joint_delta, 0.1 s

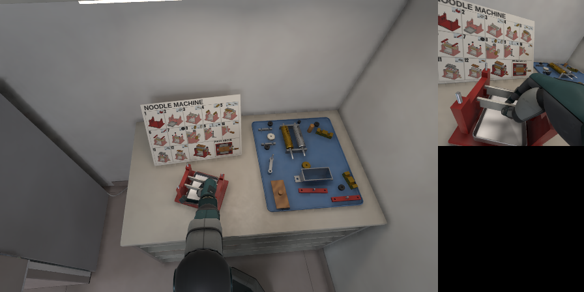R joints 93 23 131 -20 42, 71 -518 78, 39 -29 -87, -57 -82 1, 0, tips 15 37 124, 18 54 126, 6 45 62. Torso joints 568. Base. Camera 30 -142 1012, -5 -53 -85, -100 9 0

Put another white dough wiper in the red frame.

R500500500500500505t500494500i499508499m500499503 B500500500
